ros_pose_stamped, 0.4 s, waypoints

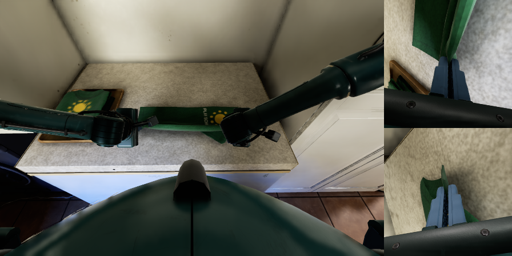R 456 -188 931, 59 -41 -70, -76 1 -65, 4. L 460 190 929, 66 1 -75, -75 0 -66, 4. Base. Head 0 52. Camera 105 0 1371, 62 0 -79, 0 -100 0
right_pose: {position: {x: 0.4559, y: -0.1883, z: 0.9312}, orientation: {x: -0.593, y: 0.705, z: -0.376, w: 0.099}}
right_gripper: {position: 0.0036}
left_pose: {position: {x: 0.4596, y: 0.1897, z: 0.9287}, orientation: {x: -0.662, y: 0.662, z: -0.244, w: 0.253}}
left_gripper: {position: 0.0035}
base: {forward: 0.0000, left: 0.0000, turn_left: 0.000}
head: {pan: 0.000, tilt: 0.906}

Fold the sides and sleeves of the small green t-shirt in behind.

right_pose: {position: {x: 0.4782, y: -0.1889, z: 0.9581}, orientation: {x: -0.589, y: 0.704, z: -0.383, w: 0.101}}
right_gripper: {position: 0.0012}
left_pose: {position: {x: 0.4824, y: 0.1899, z: 0.9565}, orientation: {x: -0.661, y: 0.661, z: -0.246, w: 0.256}}
left_gripper: {position: 0.0000}
base: {forward: 0.0000, left: -0.0001, turn_left: 0.000}
